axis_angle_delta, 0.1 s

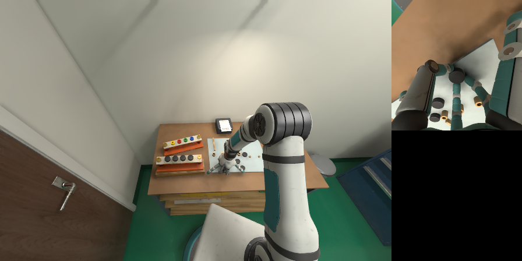R 468 201 875, 0 1 -100, 91 42 0, 34, tips 0 -24 147, 113 -36 129, 15 20 147, -15 21 147, -111 -36 131. Base. Camera 14 218 1738, 60 25 -76, 39 -92 0

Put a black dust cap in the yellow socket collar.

position: 0.0 0.0 0.0; gripper: 2.0; thumb: 0.0 1.0 -0.5; index: -0.5 0.1 0.5; middle: -0.5 -0.7 -0.4; ring: 0.5 -0.7 -0.4; little: 0.2 0.1 0.2
